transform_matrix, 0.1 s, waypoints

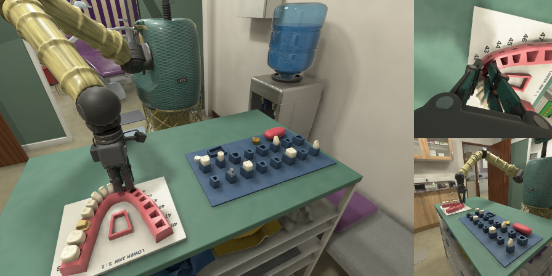R 768 -388 70, 0 -1 -100, 99 -15 0, 16. Base. Camera 1250 -351 478, -76 36 -54, 44 90 -2
matrix: 0.145 0.989 -0.004 0.768 0.989 -0.145 -0.008 -0.388 -0.008 -0.003 -1.000 0.070; gripper: 0.016
base: 0.000 0.000 0.000

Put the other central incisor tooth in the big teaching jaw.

matrix: 0.130 0.992 0.000 0.768 0.992 -0.130 -0.002 -0.389 -0.002 0.001 -1.000 0.065; gripper: 0.010
base: 0.000 0.000 0.001
